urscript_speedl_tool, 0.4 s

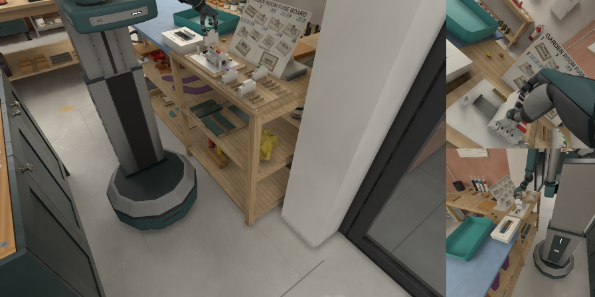R -78 468 1348, 0 100 0, 82 0 57, 25, tips 15 19 125, 15 73 125, 6 44 63. Base. Camera 1486, -2 68 73, 100 3 0

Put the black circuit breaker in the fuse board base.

speedl(in_tool([0.016, 0.002, 0.037, 0.02, 0.02, -0.02]), a=5)
rq_move(229)
set_thumb([0.000, 0.000, 0.000])
set_index([0.000, 0.000, 0.000])
set_middle([0.000, 0.000, 0.000])
set_base([0.001, 0.000, 0.000])
